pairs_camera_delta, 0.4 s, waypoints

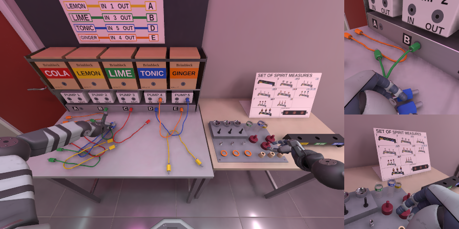R 413 129 517, -37 17 91, 82 -40 41, 17, tips 13 19 105, 13 59 105, 6 36 62, -8 34 56. L -381 62 801, 44 6 90, 89 10 -44, 14, tips 13 -21 105, 13 -58 105, 5 -37 62, -8 -34 55. Base. Head 0 45. Camera 649, 0 -71 -71

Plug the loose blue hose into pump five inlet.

R: position x=+0 y=+0 z=+0 rotation rx=-0.1 ry=+0.1 rz=-0.1 grip=-1 thumb thumb_x=+0 thumb_y=+0 thumb_z=+0 index index_x=+0 index_y=+1 index_z=+0 middle middle_x=+0 middle_y=+0 middle_z=-1 ring ring_x=+0 ring_y=+0 ring_z=+0 | L: position x=-1 y=+7 z=+7 rotation rx=+0.7 ry=+0.0 rz=+0.3 grip=+1 thumb thumb_x=+0 thumb_y=+1 thumb_z=+0 index index_x=+0 index_y=-1 index_z=+0 middle middle_x=+0 middle_y=+0 middle_z=+0 ring ring_x=+0 ring_y=+0 ring_z=+0 | base forward=+0 left=+0 turn_left=+0.0 | head pan=+0.2 tilt=-0.1
